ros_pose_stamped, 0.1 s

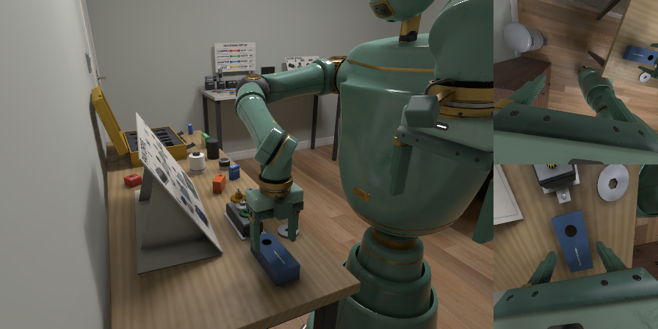R 453 74 65, 0 1 -100, -100 -1 0, 76. L 369 347 275, 0 0 -100, 0 -100 0, 110. Base. Camera 716 576 476, -34 -86 -38, -93 38 -1
right_pose: {position: {x: 0.4533, y: 0.0744, z: 0.0653}, orientation: {x: -0.710, y: 0.704, z: 0.003, w: 0.001}}
right_gripper: {position: 0.0762}
left_pose: {position: {x: 0.3695, y: 0.3472, z: 0.2747}, orientation: {x: -1.000, y: -0.001, z: 0.000, w: 0.000}}
left_gripper: {position: 0.1100}
base: {forward: 0.0000, left: 0.0000, turn_left: 0.000}

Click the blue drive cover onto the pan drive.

right_pose: {position: {x: 0.4538, y: 0.0746, z: 0.0558}, orientation: {x: -0.713, y: 0.701, z: 0.003, w: 0.000}}
right_gripper: {position: 0.0722}
left_pose: {position: {x: 0.3694, y: 0.3472, z: 0.2747}, orientation: {x: -1.000, y: -0.001, z: 0.000, w: 0.000}}
base: {forward: 0.0000, left: 0.0002, turn_left: 0.000}
